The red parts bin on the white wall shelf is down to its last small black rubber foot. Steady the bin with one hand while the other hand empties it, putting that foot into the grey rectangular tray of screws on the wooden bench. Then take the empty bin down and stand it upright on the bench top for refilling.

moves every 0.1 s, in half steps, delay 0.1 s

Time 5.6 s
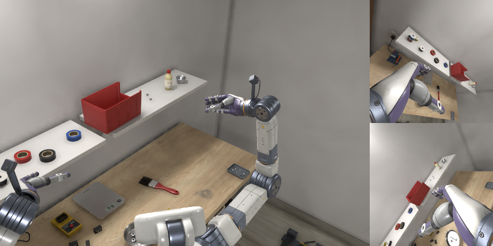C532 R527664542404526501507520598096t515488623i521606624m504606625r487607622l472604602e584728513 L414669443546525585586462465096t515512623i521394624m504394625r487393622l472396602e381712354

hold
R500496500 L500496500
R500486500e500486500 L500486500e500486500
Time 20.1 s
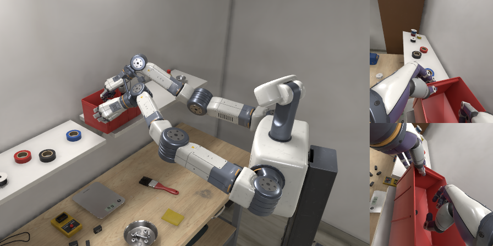C532 R426706615485598510410490458019t517523606i517571608m506543575r490540566l478539560e524698609 L415702587440559554564494577000t515462625i521448625m504448625r487449623l472450610e497685508

R500520500500500497500 Li497522489m501512494r502507497l501502499
R497540500500500494500 Lm500511494
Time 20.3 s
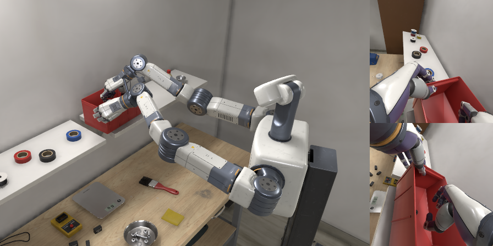C532 R426707615485598510410490458019t517523606i517571608m506543575r490540566l478539560e524698609 L415702587440559554564494577000t515461624i521449625m505449624r488450622l472451610e497685508

R494564500498500490500 Li498523488
R494578500496500489500
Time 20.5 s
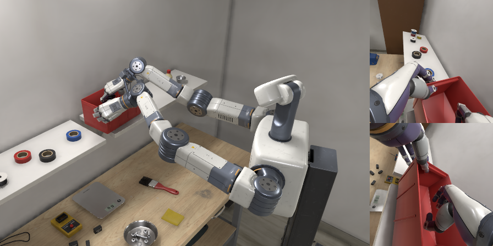C532 R426712615488599509410493458019t517523606i517571608m506543575r490540566l478539560e524699609 L415702587440559554564494577000t516461624i522449625m506449625r488450622l473451609e497685508

R497574500
R499556502500500497500
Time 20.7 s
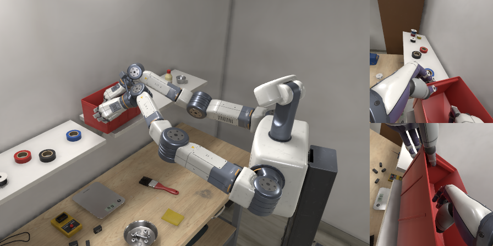C532 R425721615492599508409496458019t517523606i517571608m506543575r490540566l478539560e524701608 L415702587440559554564494577000t516461624i521449625m504449625r488450622l472451609e497685508

R502540501
R502528501
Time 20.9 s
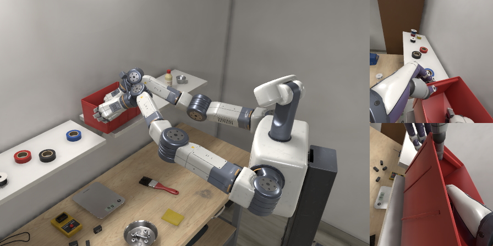C532 R425725616492599508409496458019t517523606i517571608m506543575r490540566l478539560e524705608 L415702587440559554564494577000t516461624i521449625m504449625r488450622l472451609e497685508

R500514500
hold
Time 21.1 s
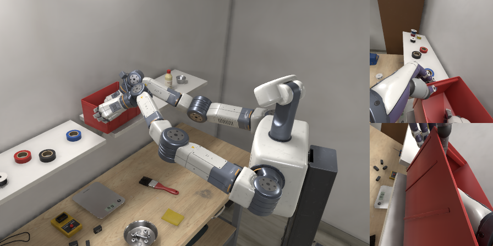C532 R425728616492599508409496458019t517523606i517571608m506543575r490540566l478539560e525707609 L415702587440559554564494577000t516461624i521449625m504449625r488450622l472451609e497685508

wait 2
Rt501505500i501495500
hold
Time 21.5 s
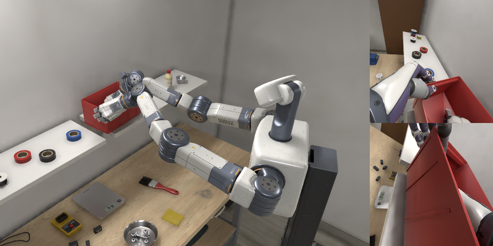C532 R425728616492599508409496458019t516523606i517571608m506543575r490540566l478539560e525707609 L415702587440559554564494577000t516461624i521449625m504449625r488450622l472452609e497685508

hold
R500508500i500495501
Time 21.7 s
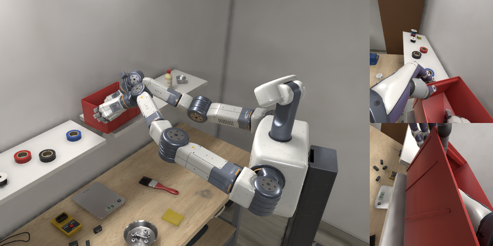C532 R425728616492599508409496458014t517526606i517567607m506543575r490540566l478539560e525707609 L415702587440559554564494577000t516461624i521449625m504449625r488450622l472452609e497685508

hold
Rt500502501i500496501
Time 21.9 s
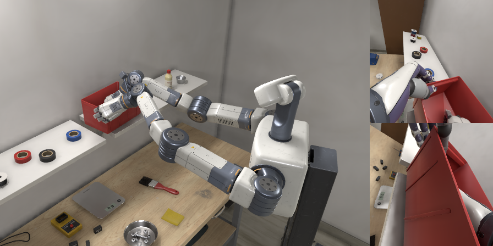C532 R425728616492599508409496458012t517527606i518566607m506543575r490540566l478539560e525707609 L415702587440559554564494577000t516461624i521449625m504449625r488450622l472452609e497685508

Rt500503501i500495501
hold
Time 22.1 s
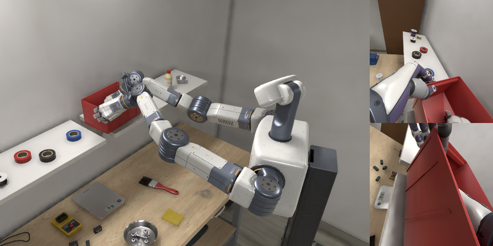C532 R425728615492599508409496458010t517528606i518563608m506543575r490540566l478539560e525707609 L415702587440559554564494577000t516461624i521449625m504449625r488450622l472452609e497685508

Rt501503500i501495500
Rt501500500i500499500
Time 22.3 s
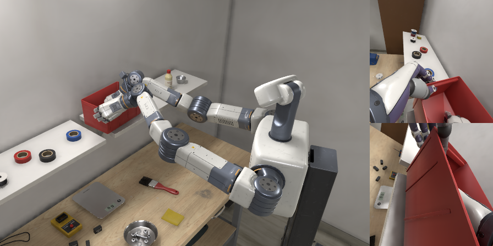C532 R425728615492599508409496458007t517530606i518561608m506543575r490540566l478539560e525707609 L415702587440559554564494577000t516461624i521449625m504449625r488450622l472452609e497685508

Rt501501499i501498499m500500499r500500499l501500499
Rt501504498i501495498m500500497r500500497l501500497
Rt501505498i501494497
Rm500500497r500500497l501500497
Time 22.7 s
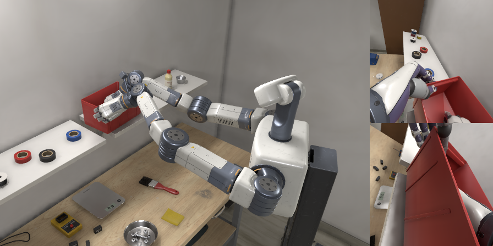C532 R425728616492599508409496458006t518530606i519560608m506543573r490540565l479539559e525707609 L415702587440559554564494577000t516461624i521449625m504449625r488450622l472452609e497685508

Rt500504498m500500497r500500497l501500497
Rm500500497
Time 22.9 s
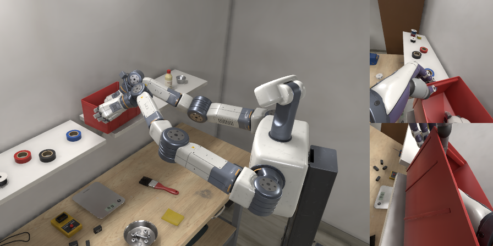C532 R425728616492599508409496458006t518531606i518561608m506543571r490540563l479539557e525707609 L415702587440559554564494577000t515461624i521449625m504449625r488450622l472452609e497685508

Rm500500497r500500497l500500498
Rm500500497r500500497l500500498
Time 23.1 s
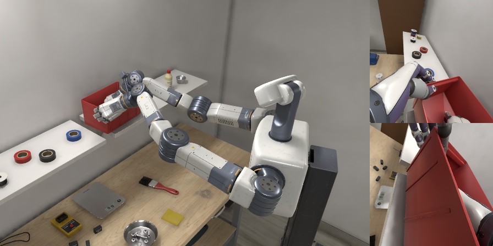C532 R425728616492599508409496458005t518531606i518561608m506543569r490540561l479539555e525707609 L415702587440559554564494577000t515461624i521449625m504449625r488450622l472452609e497685508

hold
R499504502m500500497r500501498l500501498
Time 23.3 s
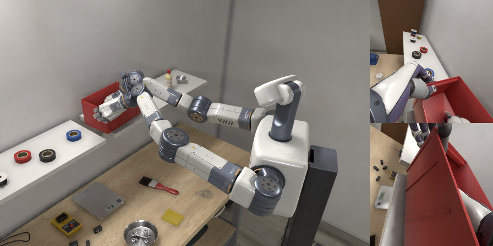C532 R425728616492599508409496458005t518532606i518561608m506543567r490540559l479539553e525707609 L415702587440559554564494577000t515461624i521449625m504449625r488450622l472452609e497685508

R499492502
R500472500499500502500
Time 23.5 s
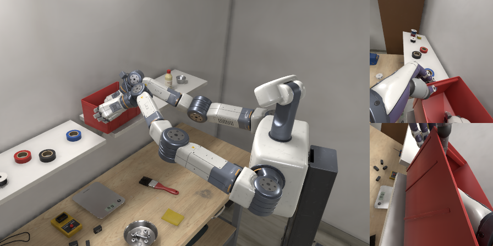C532 R425728616492599508409496458005t518532606i518561608m506543566r490540558l479539553e525707609 L415702587440559554564494577000t516461624i521449625m504449625r488450622l472452609e497685508

R501450498500500506500i501493497m500501498r499501499l500501499
R506430500503498508500
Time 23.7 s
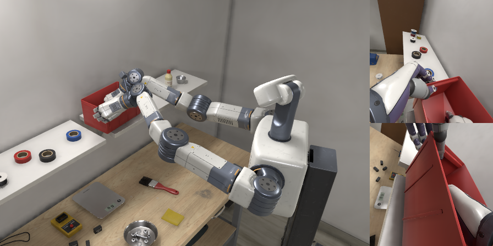C532 R425724616491599508409495458005t518532607i518561608m506543565r490541557l479540552e525706609 L415702587440559554564494577000t516461624i521449625m504449625r488450622l472452609e497685508

R507420498503498508500
R510404498504498514500m500501499r500502499l500501499
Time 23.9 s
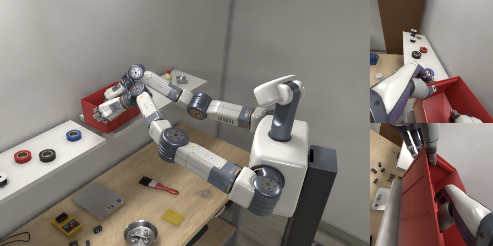C532 R426716616488599509410493457006t518531607i518561608m506544563r490541557l478541551e525703609 L415702587440559554564494577000t516461624i521449625m504449625r488450622l472452609e497685508

R513394498506498521500e505486512
R524392500505498528500e513510522 Le500500500
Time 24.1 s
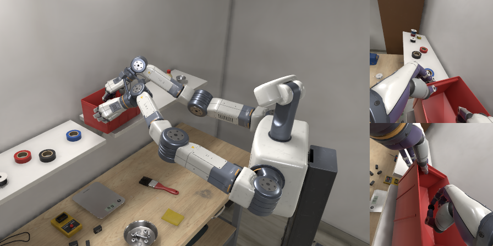C532 R426706615482598511411488456006t518531607i518561608m506545563r490542556l478542551e525700610 L415702587440559554564494577000t516461624i521449625m504449625r488450622l472452609e497685508

R543402503502500537500
R566434513498500538500
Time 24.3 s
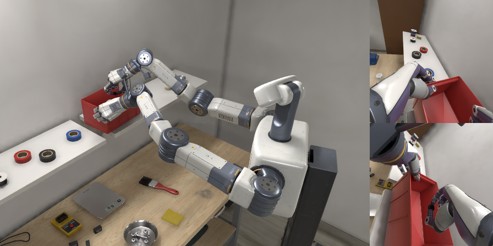C532 R429694615471595512413479456006t518531607i518561608m506545562r490543556l478542550e526701612 L415702587440559554564494577000t516461624i521449625m504449625r488450622l472452609e497685508

R589472522493498539500 Lm501510495r501507496l500501500
R608504531487496539500
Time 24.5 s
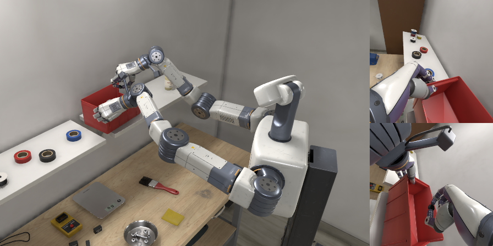C532 R434688616460591512416469456006t518531607i518561608m506545562r490543556l478542550e530708618 L415702587440559554564494577000t516461624i521449625m504449625r488450622l472452609e497685508

R617526533486494538500e590634546
R621540534485494535500e598632530
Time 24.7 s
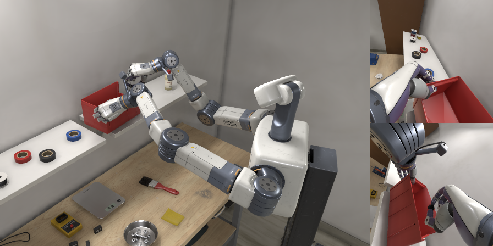C532 R448688620444583507424452457006t518531607i518561608m506545562r490543556l478542550e538721625 L415702587440559554564494577000t516461624i521449625m505449625r488450622l472452609e497685508

R620550533484496531500
R618556532482498527500
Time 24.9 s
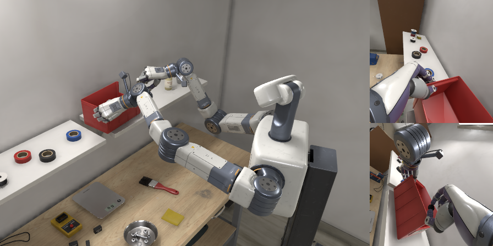C532 R460692623433575502432440458006t518531607i518561608m506545562r490543556l478542550e548735628 L415702587440559554564494577000t516461624i521449625m505449625r488450621l472452609e497685508

R616560532484500521500
R611564531487502515500
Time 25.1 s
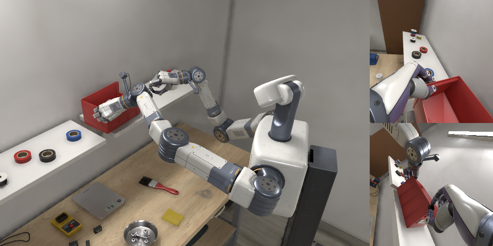C532 R473698626426568498438431462006t518531607i518561608m506545562r490543556l478542550e560747629 L415702587440559554564494577000t516461624i521449625m505449625r488450621l472452609e497685508

R605570528488504508500e600580465
R601574527489506501500e593570457
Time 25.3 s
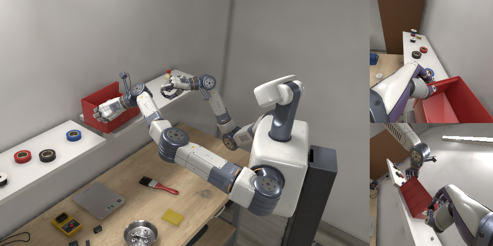C532 R484704629423564496441427466006t518531607i518561608m506545562r490543556l478542550e572757626 L415702587440559554564494577000t516461624i521449625m505449625r488450621l472452609e497685508

R600578526490508496500
R598580525489510491500
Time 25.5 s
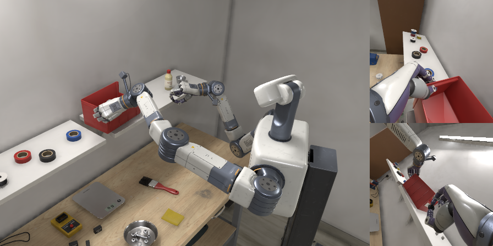C532 R495712632423563495441425470006t518531607i518561608m506545562r490543556l478542550e582765622 L415702587440559554564494577000t516461624i521449625m505449625r488450621l472452609e497685508

R597582523489512488500
R594586523490514484500
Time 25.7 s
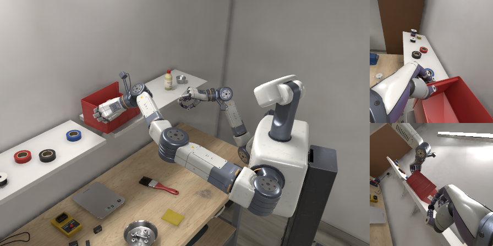C532 R506720635424565496437426475006t518531607i518561608m506545562r490543556l478542550e592771617 L415702587440559554564494577000t516461624i521449625m505449625r488450621l472452609e497685508

R591586524493516481500
R589590522493516478500 Lr501506497l502501499
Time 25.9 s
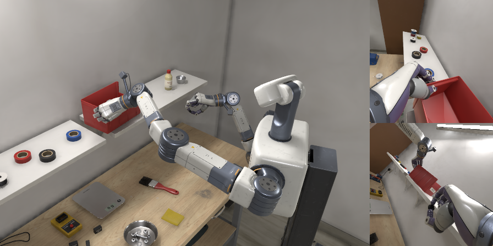C532 R513727636427568498434428480006t518531607i518561608m506545562r490543556l478542550e601774611 L415702587440559554564494577000t516461624i521449625m505449625r488450621l472452609e497685507

R586588520491516476500
R586592520491518474500
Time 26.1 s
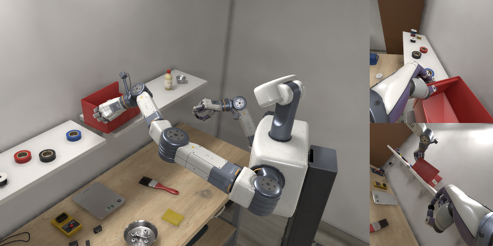C532 R523736639432573500428433486006t518531607i518561608m506545562r490543556l478542550e610777605 L415702587440559554564494577000t516461624i521449625m505449625r488450621l472452609e497685508

R585590521492518472500e563504446
R584590520492518472500e557502447
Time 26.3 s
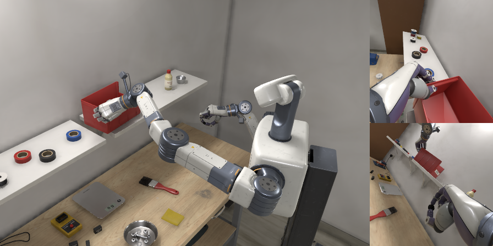C532 R535749642441581503419441495006t518531607i518561608m506545562r490543556l478542550e619778599 L415702587440559554564494577000t516461624i521449625m505449625r488450621l473452609e497685507

R582590516492518472500
R583590514492520472500 Ll499501500
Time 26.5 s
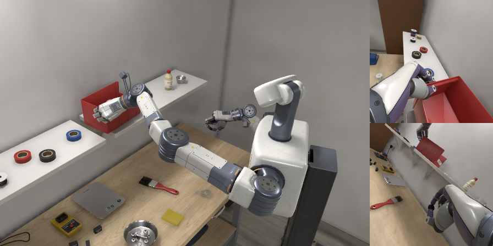C532 R544759644449586504414449502006t518531607i518561608m506545562r490543556l478542550e625778593 L415702587440559554564494577000t516461624i521449625m505449625r488450621l473452609e497685508

R583590514492520472500
R583590514492522472500
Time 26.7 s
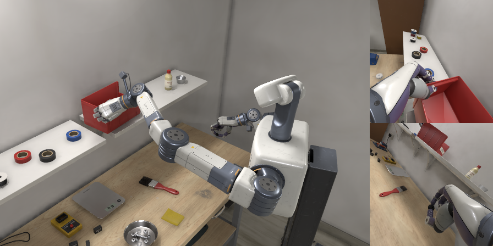C532 R553769645459591505410458510006t518531607i518561608m506545562r490543556l478542550e631777587 L415702587440559554564494577000t516461624i521449625m505449625r488450621l472452609e497685508

R580590512492522472500
R581594510492524472500
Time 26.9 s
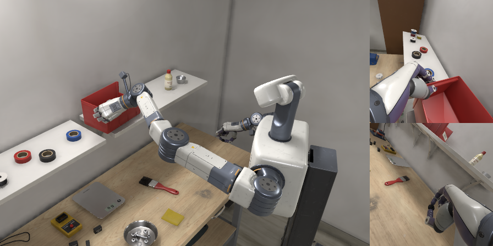C532 R563778647468595505407468518006t518531607i518561608m506545562r490543556l478542550e635776581 L415702587440559554564494577000t516461624i521449625m505449625r488450621l472452609e497685508

R581592507492524472500
R578588505494524473500
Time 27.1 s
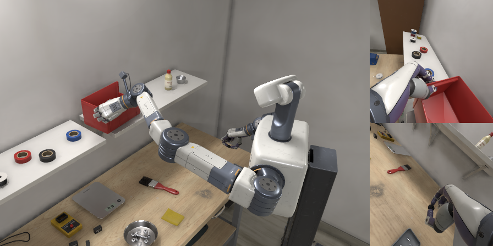C532 R572789647478598504406478527006t518531607i518561608m506545562r490543556l478542550e639775575 L415702587440559554564494577000t516461624i521449625m505449625r488450621l472452609e497685508

R570580502494524476500 Lt506460476l501500499
R558568500494520479500t499504497
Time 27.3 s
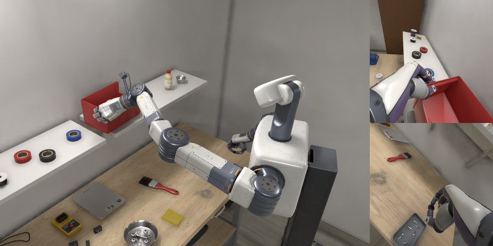C532 R578796648486599504407485534006t518531607i518561608m506545562r490543556l478542550e641774570 L415702587440559554564494577000t516461624i521449625m505449625r488450621l472452609e497685508

R540548500496514486500
R523526498499508492500
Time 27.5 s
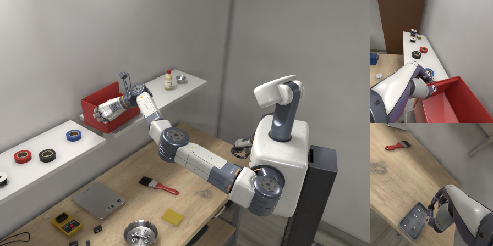C532 R586805648495600502410495543006t517532607i518561608m506545562r490543556l478542550e642774566 L415702587440559554564494577000t516461624i521449625m505449625r488450621l473452609e497685508

hold
hold
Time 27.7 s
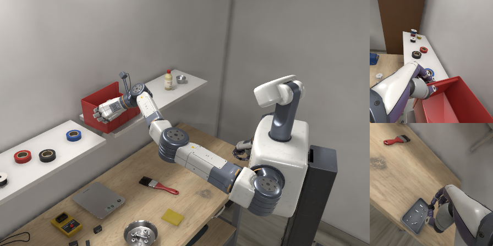C532 R588807648497600502411496545006t517532607i518561608m506545562r490543556l478542550e642774565 L415702587440559554564494577000t516461624i521449625m505449625r488450621l473452608e497685508

R500500500
hold
R502510501500494500500
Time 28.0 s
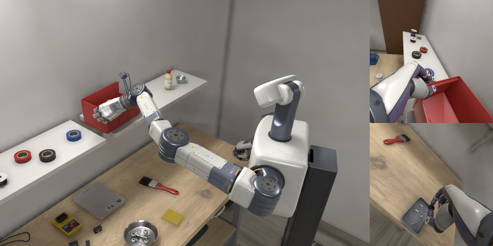C532 R588807648497600502411497545006t517532607i518561608m506545562r490543556l478542550e642774564 L415702587440559554564494577000t516461624i521449625m505449625r488450621l473452608e497685508

R503528503500486500500
R506548505499474502500
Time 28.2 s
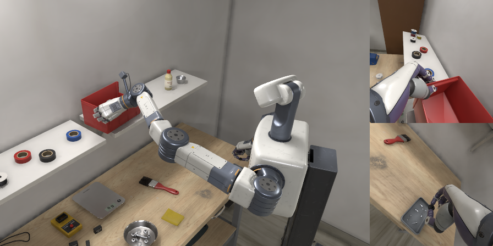C532 R588807648497600502410497544006t517532607i518561608m506545562r490543556l478542550e642774565 L415702587440559554564494577000t516461624i521449625m505449625r488450621l473452608e497685508

R508570507499464502500
R508574507500466500500
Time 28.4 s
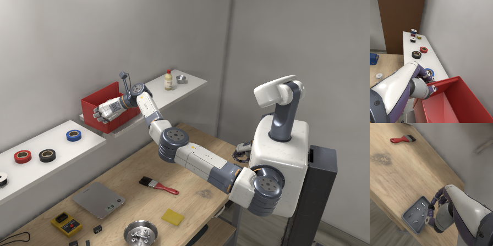C532 R589813648497600501406497535006t517532607i518561608m506545562r490543556l478542550e643773567 L415702587440559554564494577000t516461624i521449625m505449625r488450621l473452608e497685508

R505564504500476500500
R500548503500486500500e514490523
